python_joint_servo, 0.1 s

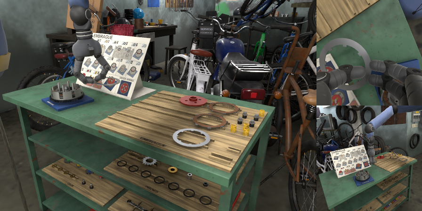R joints 94 16 -115 101 -68 -5 45, 724 4 112, 8 -5 -100, -62 78 -9, 4, tips 0 -18 159, 15 9 159, -15 8 159. Torso joints 797. Base. Camera -170 -511 403, 90 24 -37, 25 -97 0
arm.servo_j([1.641, 0.283, -2.003, 1.755, -1.195, -0.094, 0.791])
arm.gripper.move(0.004)
arm.move_thumb(0.000, -0.018, 0.159)
arm.move_index(0.015, 0.009, 0.159)
arm.move_middle(-0.015, 0.008, 0.159)
torso.move(0.797)
base.move(0.000, 0.000, 0.000)

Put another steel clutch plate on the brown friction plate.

arm.servo_j([1.652, 0.156, -2.011, 1.718, -1.200, -0.091, 0.700])
arm.gripper.move(0.000)
arm.move_thumb(0.000, -0.014, 0.157)
arm.move_index(0.015, 0.007, 0.158)
arm.move_middle(-0.015, 0.006, 0.159)
